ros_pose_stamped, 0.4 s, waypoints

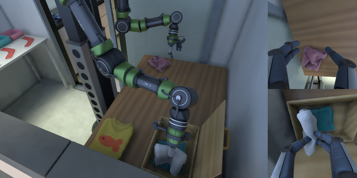R 607 -399 189, 0 0 -100, -10 99 0, 4, tips 0 -10 142, 12 11 145, -12 11 145. L 384 301 167, 17 20 -97, -19 -96 -23, 70, tips 0 44 145, 12 -43 147, -12 -43 147. Base. Camera 659 -713 813, -39 61 -69, 87 48 -7
right_pose: {position: {x: 0.6071, y: -0.3995, z: 0.1892}, orientation: {x: 0.051, y: -0.999, z: -0.002, w: 0.000}}
right_gripper: {position: 0.0038}
right_thumb: {thumb_x: 0.0000, thumb_y: -0.0099, thumb_z: 0.1422}
right_index: {index_x: 0.0115, index_y: 0.0110, index_z: 0.1450}
right_middle: {middle_x: -0.0115, middle_y: 0.0108, middle_z: 0.1447}
left_pose: {position: {x: 0.3841, y: 0.3005, z: 0.1667}, orientation: {x: -0.986, y: 0.104, z: -0.075, w: 0.108}}
left_gripper: {position: 0.0696}
left_thumb: {thumb_x: 0.0000, thumb_y: 0.0441, thumb_z: 0.1453}
left_index: {index_x: 0.0115, index_y: -0.0426, index_z: 0.1468}
left_middle: {middle_x: -0.0115, middle_y: -0.0427, middle_z: 0.1465}
base: {forward: 0.0000, left: 0.0000, turn_left: 0.000}

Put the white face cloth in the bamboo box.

right_pose: {position: {x: 0.5965, y: -0.3096, z: 0.1026}, orientation: {x: 0.050, y: -0.998, z: 0.033, w: -0.001}}
right_gripper: {position: 0.0000}
right_thumb: {thumb_x: 0.0000, thumb_y: 0.0076, thumb_z: 0.1330}
right_index: {index_x: 0.0115, index_y: -0.0037, index_z: 0.1387}
right_middle: {middle_x: -0.0115, middle_y: -0.0036, middle_z: 0.1384}
left_pose: {position: {x: 0.3838, y: 0.3009, z: 0.1666}, orientation: {x: -0.986, y: 0.104, z: -0.075, w: 0.107}}
left_gripper: {position: 0.0705}
left_thumb: {thumb_x: 0.0000, thumb_y: 0.0446, thumb_z: 0.1452}
left_index: {index_x: 0.0115, index_y: -0.0434, index_z: 0.1468}
left_middle: {middle_x: -0.0115, middle_y: -0.0431, middle_z: 0.1465}
base: {forward: -0.0001, left: 0.0000, turn_left: 0.000}
